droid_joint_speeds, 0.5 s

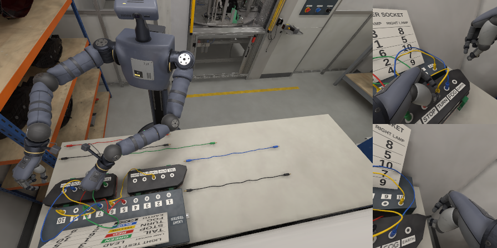R joints 81 35 -81 72 43 -60 64, 753 -239 189, 21 4 -98, 94 -27 19, 6, tips 15 32 124, 16 63 125, 7 43 74, -10 40 66, -21 39 59. L joints 55 0 -49 59 33 -46 54, 705 -113 114, 6 -60 -80, -100 0 -8, 1, tips 13 -35 125, 17 -57 126, 6 -45 63, -10 -43 56, -22 -42 51. Torso joints 742. Base. Camera 866 344 908, -60 -6 -79, -18 98 6

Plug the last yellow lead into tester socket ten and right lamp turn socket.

[0.00, 0.00, 0.00, -0.01, 0.00, 0.00, 0.00, 0.93, 0.000, 0.000, 0.000, 0.000, 0.000, 0.000, 0.000, 0.000, 0.000, 0.000, 0.000, 0.000, 0.000, 0.000, 0.000, 0.01, -0.03, 0.00, -0.09, 0.03, 0.05, -0.05, 1.00, -0.004, 0.018, 0.009, -0.005, -0.019, 0.008, 0.000, 0.000, 0.000, 0.000, 0.000, 0.000, 0.000, 0.000, 0.000, 0.000, 0.000, 0.000, 0.000]
